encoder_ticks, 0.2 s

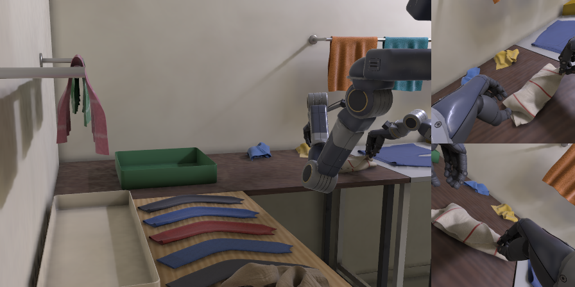R joints 47 27 -69 112 14 -64 23, 524 -95 66, 29 17 -94, 93 20 32, 0, tips 14 41 125, 22 52 126, 4 47 125, -12 47 121, -27 49 110. L joints 23 34 -32 105 28 -89 17, 530 112 106, 3 -26 -96, -98 17 -8, 26, tips 15 -27 124, 21 -67 125, 4 -67 125, -13 -67 122, -28 -69 109. Torso joints 474. Base. Camera -1116 980 468, 95 -25 -19, -26 -97 0
2587,2361,1260,3317,2209,1316,2308,0,14,41,125,22,52,126,4,47,125,-12,47,121,-27,49,110,2311,2440,1685,3240,2369,1039,2239,26,15,-27,124,21,-67,125,4,-67,125,-13,-67,122,-28,-69,109,474,0,0,2048

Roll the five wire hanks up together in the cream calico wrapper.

2618,2297,1233,3330,2136,1349,2308,0,16,58,118,20,41,122,4,43,123,-12,47,121,-28,49,110,2311,2440,1685,3240,2369,1039,2239,26,15,-27,124,21,-67,125,4,-67,125,-12,-67,121,-28,-68,110,474,0,0,2048
